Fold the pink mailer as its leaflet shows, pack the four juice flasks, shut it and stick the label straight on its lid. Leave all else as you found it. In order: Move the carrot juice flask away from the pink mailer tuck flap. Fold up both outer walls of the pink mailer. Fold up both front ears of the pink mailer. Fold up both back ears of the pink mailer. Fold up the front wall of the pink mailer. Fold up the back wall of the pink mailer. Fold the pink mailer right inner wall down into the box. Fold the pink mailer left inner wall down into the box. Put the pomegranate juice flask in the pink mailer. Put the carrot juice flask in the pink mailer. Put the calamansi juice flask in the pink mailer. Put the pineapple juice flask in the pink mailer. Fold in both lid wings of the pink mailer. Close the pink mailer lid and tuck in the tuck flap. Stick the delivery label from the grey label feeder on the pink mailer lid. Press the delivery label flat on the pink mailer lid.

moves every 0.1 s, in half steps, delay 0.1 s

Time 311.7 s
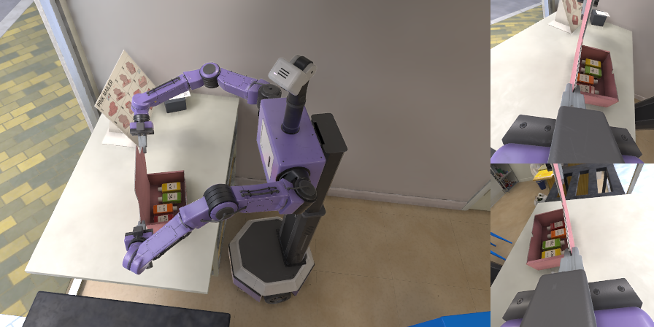C553 R406807493509550414400501490002e477760570 L419807408482550585598499522002e494736391

R527500498500548500500 L521498513511454504500
R527500495500552500500 L523498515512450505500
R525500492500552500500e554482556 L521498516514446507500
R525502490500552500500 L520498517514446507500
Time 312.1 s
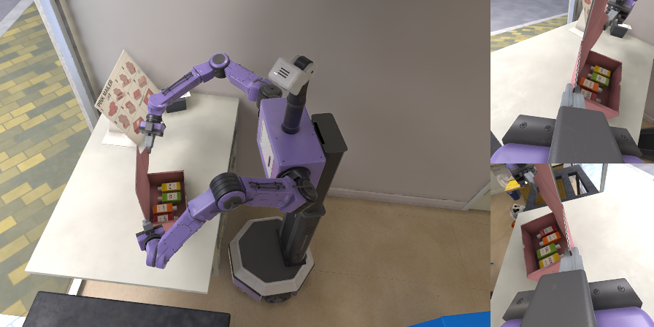C553 R411807493482550416402500521003e486757583 L423807410457546578588501548003e499724392

R524502488499552498500 L518496519514448507500
R524502482500550497500 L517496520511450507500
R523500478499546498500 L514496520511452507500
R523500478499544498500 L513496523510452510500
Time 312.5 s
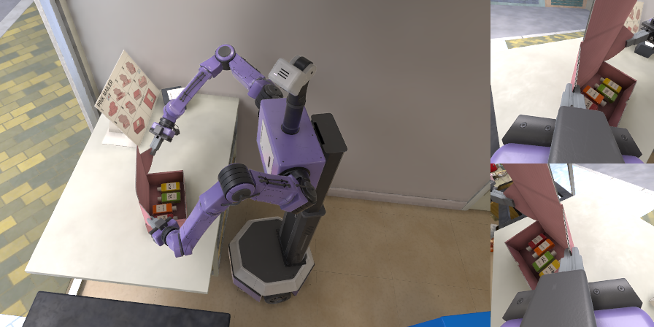C553 R415807491455550426415500552003e493749588 L426807413432541561567501574003e506715394

R520498481500546497500 L510496525510452510500
R516500484500550497500 L510498528508452509500
R513500484503552497500 L510498528505450506500
R512502483503554497500 L509498529504450505500
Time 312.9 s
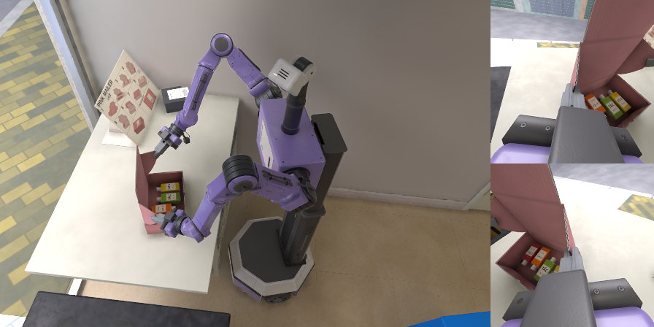C553 R418807488435549442434500575003e489722570 L428807416415536537540500592003e508710399

R512502480503554497500 L507498530501448502500
R512502480502552499500e502456355 L506498529501448502500e498492579
R509500477502552499500e507472367 L503498529500448500500e499496552
R508500475500552500500 L502498527500450497500e498500525
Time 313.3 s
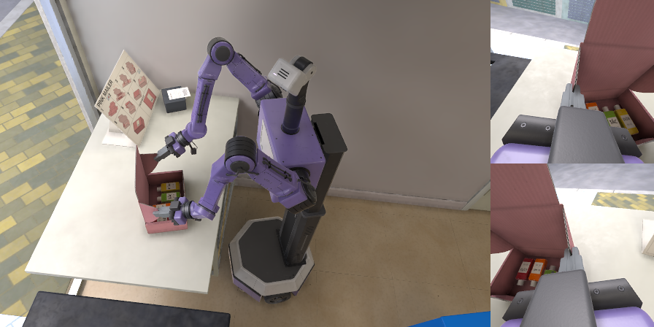C553 R420807485419550468463500593003e488708541 L430807420407536507507500600002e508708414

R511506475500548503500 L506504526502454496500e493508511
R518512478498540510500 L515512524504460499500e485516507
R531528487494528521500 L529528520505474503500e474528500
R544544497490514535500 L542542517505488509500e464544494
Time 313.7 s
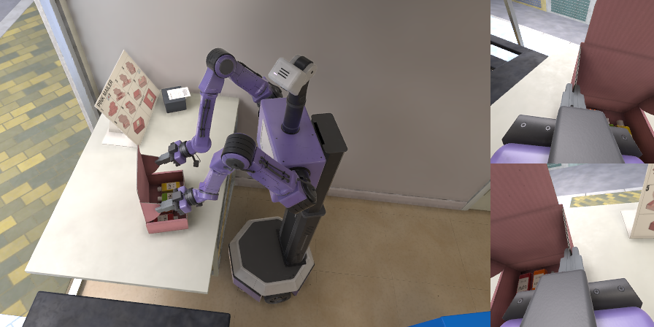C553 R423808481412546492491500600003e490707521 L431808425409535480479499598003e507709419

R549562503491502539500e473584398 L550560510503498513500e452564495
R545574507492496538500e464608410 L546570506501506520500e444584505
R534570506496494529505e463608437 L535568502500508518500e449586511
R521560503499492521500e471590459 L524558501499508514500e460574505
